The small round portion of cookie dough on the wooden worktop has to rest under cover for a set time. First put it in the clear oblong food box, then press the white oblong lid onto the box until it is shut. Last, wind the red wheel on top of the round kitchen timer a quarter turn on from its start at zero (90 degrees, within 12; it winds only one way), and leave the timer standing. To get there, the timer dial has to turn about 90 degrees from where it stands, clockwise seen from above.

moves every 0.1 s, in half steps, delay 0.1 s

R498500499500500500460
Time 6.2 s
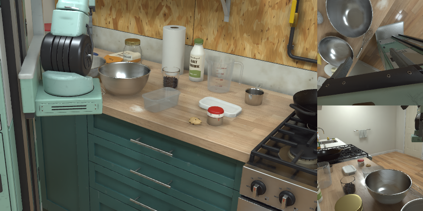C523 R436598663500600500517500401110e446503587

R512504492500502500500
R531514483500508500500
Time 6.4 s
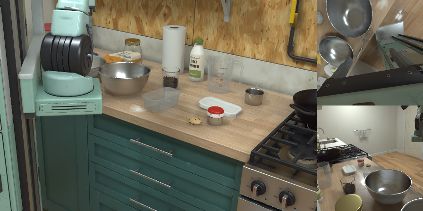C523 R436598663500600500517500401110e446503586

R559524471500512500500
R579534460500516500500
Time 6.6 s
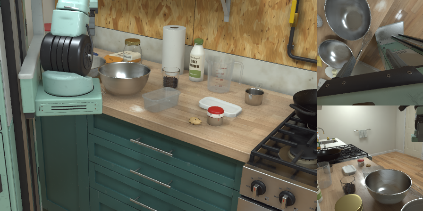C523 R440600661500600500514500401075e447503586

R594538454500518500500
R597540453500518500500
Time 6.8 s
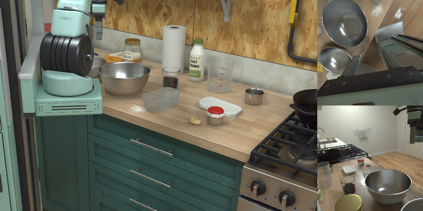C523 R449604657500600500508500400070e449502584

R600542452500518500500
R600542452500518500500
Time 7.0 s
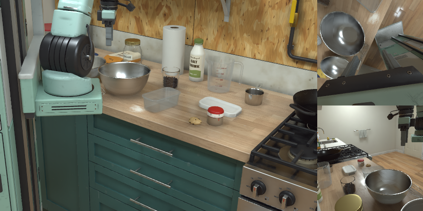C523 R459608652500600500502500400070e453501582

R598540451501518498500
R598540451501518498500
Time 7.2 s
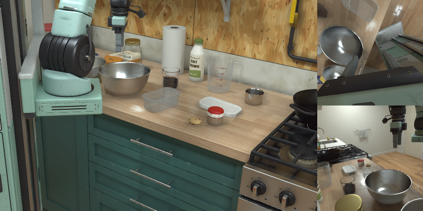C523 R470612647499600500495500400070e456501581

R598542451500518500500
R598542451498516499500
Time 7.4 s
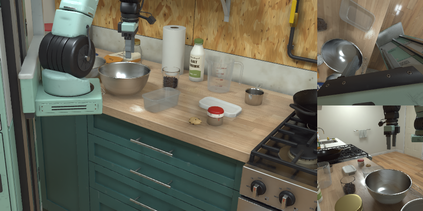C523 R480617642500600501489500401070e460502580

R597540453498516499500
R600542452500518500500
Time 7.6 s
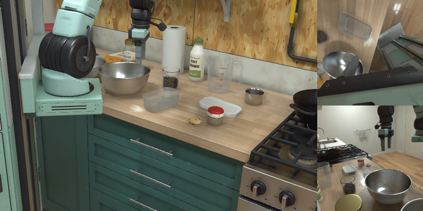C523 R490621637500600500483500401070e465503580

R600542452501518498500
R598542451501518498500
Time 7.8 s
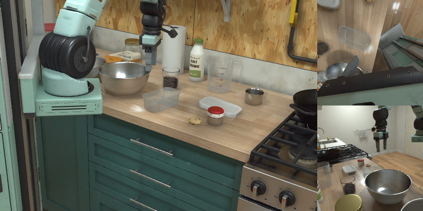C523 R501626632499600500476500403070e470505580

R595540452500518500500
R597544453500518500500
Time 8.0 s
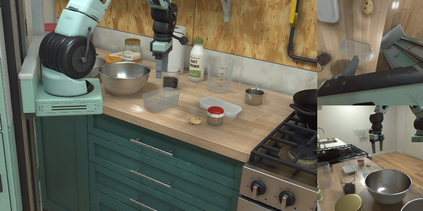C523 R511630627500600500470500405070e476507580

R597548453501518498500
R592552455501518498500
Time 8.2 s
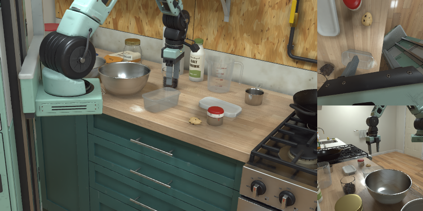C523 R521635622499600500464500407070e482511580

R584556458500518500500
R576562461498518499500
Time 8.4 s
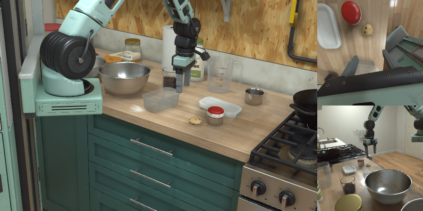C523 R531640617500600500458500409070e489515580

R559564471499514497500
R534558482501510498500
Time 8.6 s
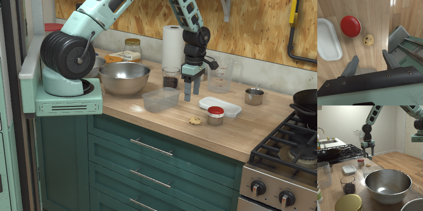C523 R538647614500600499453499412070e495520581

R514538493
R503516497
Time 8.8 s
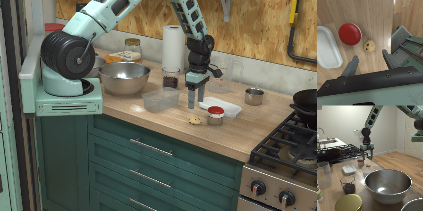C523 R541653612500600500450500413070e500525582

hold
hold
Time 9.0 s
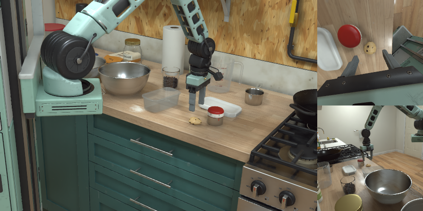C523 R542654612500600500450500413070e501527582

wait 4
R497496501
hold
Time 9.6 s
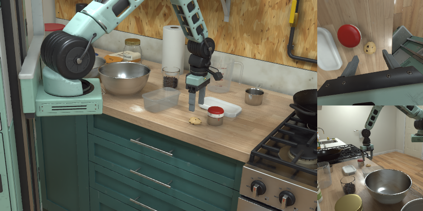C523 R541654612500600500450500413070e501526582

hold
hold
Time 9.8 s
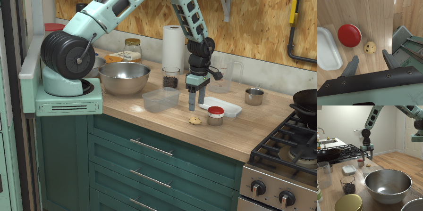C523 R541654612500600500450500413070e501526582

R497520501
R499542502
R500562500
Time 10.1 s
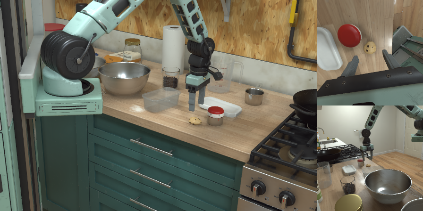C523 R541655612500600500450500413070e501527582

R498566499
R498556499
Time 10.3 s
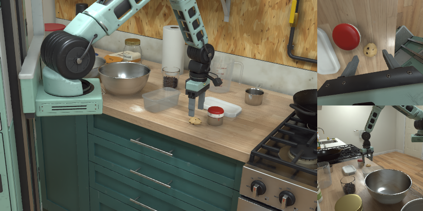C523 R542661612500600500450500413070e504532584

R498538499
R498518499
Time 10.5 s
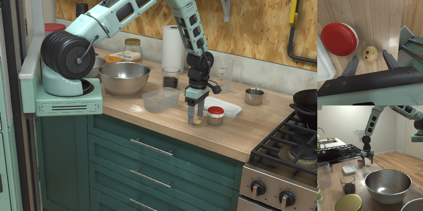C523 R542668612500600500450500413070e506536586

hold
hold
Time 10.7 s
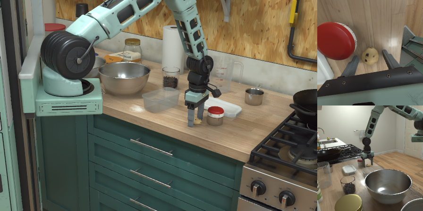C523 R542670612500600500450500413070e507538587

R498498499500500500467
hold
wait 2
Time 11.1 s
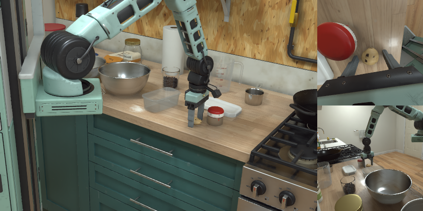C523 R542671612500600500450500413070e507538587

hold
R497498501500500500497
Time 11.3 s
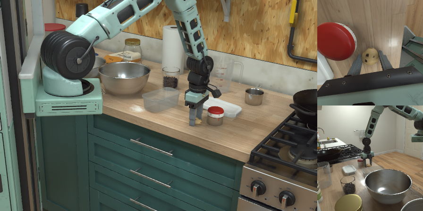C523 R542671612500600500450500413038e507538587

hold
hold
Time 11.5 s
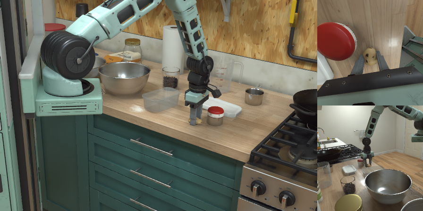C523 R542671612500600500450500413035e507538587

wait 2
R498480499
R498460499500502500500
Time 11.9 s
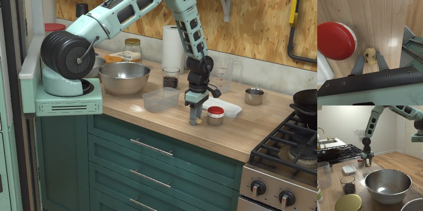C523 R542671612500600500450500413035e507538587

R495432502500506500500
R489414510500508500500
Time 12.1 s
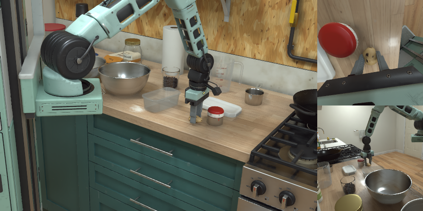C523 R542667612500600500449500414035e506535586

R471414531500510500500e452442494
R451430553500514500500e445454511
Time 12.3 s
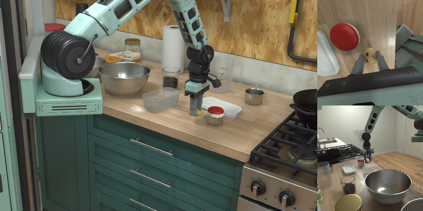C523 R541658613500600500447500415035e502529584

R434456571500514500500
R427480577500514500500
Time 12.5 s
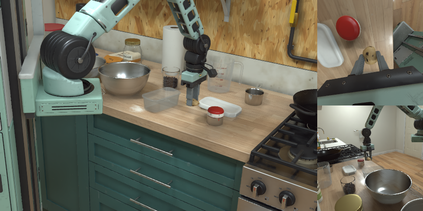C523 R536651618500600500443500418035e496524585

R423494580500514500500
R425500581498514499500
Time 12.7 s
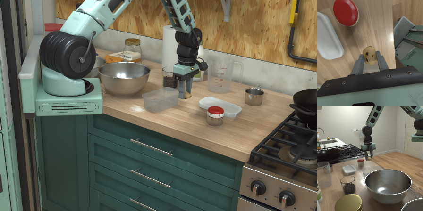C523 R529649626500600500439500421035e490523590

R427502577500514500500
R435502570500514500500
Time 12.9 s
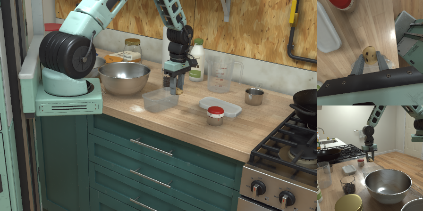C523 R522649635500600500435500424035e485524595

R446498557500512500500
R458500545500510500500
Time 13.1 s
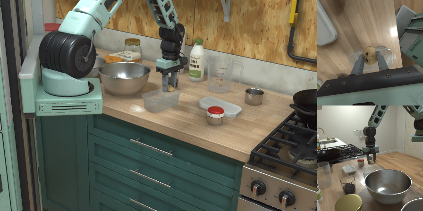C523 R515649642500600500431500427035e480525599

R476500524
hold
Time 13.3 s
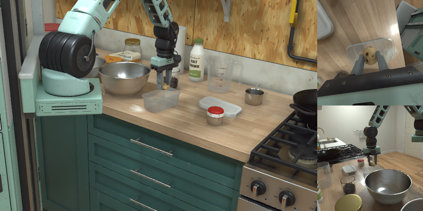C523 R510649647500600500429500430035e477526602

hold
hold
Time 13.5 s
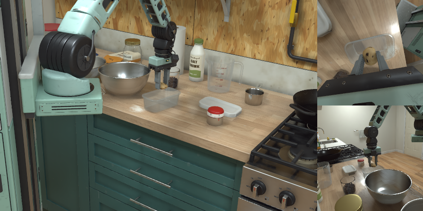C523 R509649648500600500428500431035e476526603

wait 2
R499498497
hold
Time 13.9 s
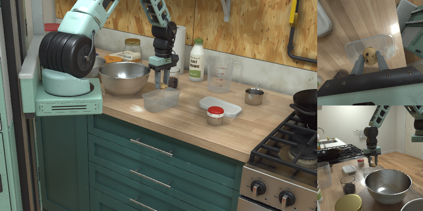C523 R509649648500600500428500430035e476526603

hold
hold
R500514500
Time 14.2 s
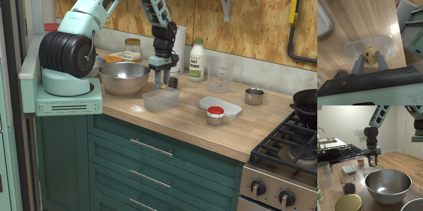C523 R510649648500600500428500430035e476526603

R500532500
R498552499
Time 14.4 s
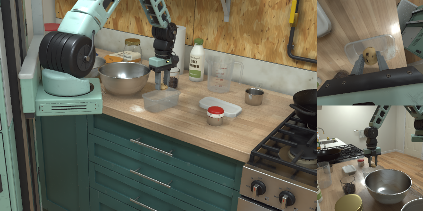C523 R510651648500600500428500430035e476527603

R498564499
R498564499
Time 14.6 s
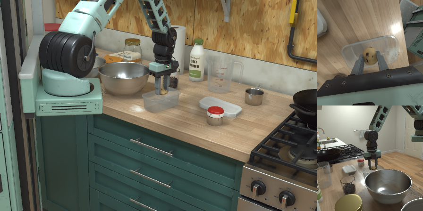C523 R510657648500600500428500431035e478530605

R497554501
R497540501
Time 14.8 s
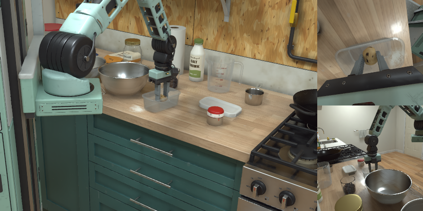C523 R510664648500600500428500431035e479535608

R498528499500500500530
R498514499
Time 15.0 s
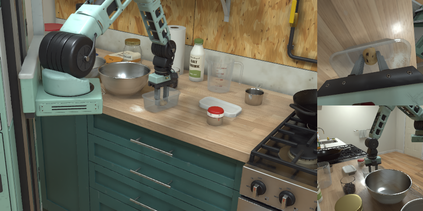C523 R510668648500600500428500431035e480538610

hold
hold
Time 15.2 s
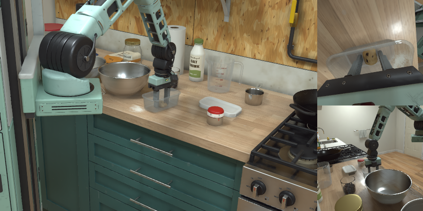C523 R510669648500600500428499431061e481539610

R498498499
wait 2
R498478499
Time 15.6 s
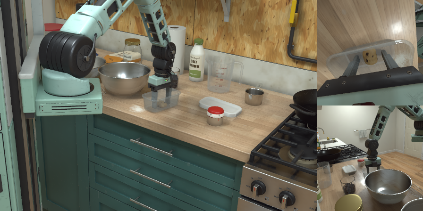C523 R510669648500600500428500431065e481539610

R498456499
R500428500
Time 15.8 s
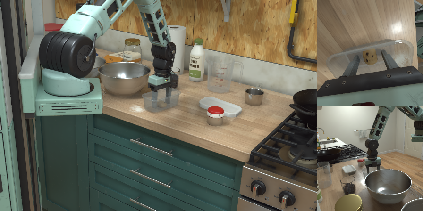C523 R510668648500600500428500431065e481538610

R504414500500500500540
R532420501500498500540
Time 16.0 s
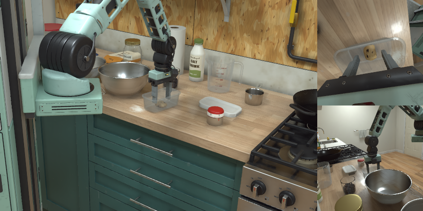C523 R510661648500600500428500431065e479534608

R565442502502494501540
R591468503501492503540
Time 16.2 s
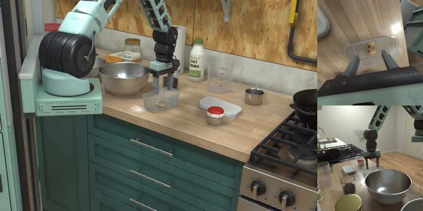C523 R512652648500600500428500430065e478529604

R601486505501490503531e565530481
R603500504501490503500
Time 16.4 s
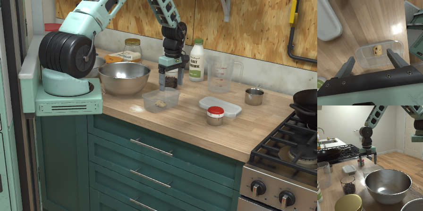C523 R521648648499600501431500428105e483529602

R603504504504490502500
R601504505504490502500
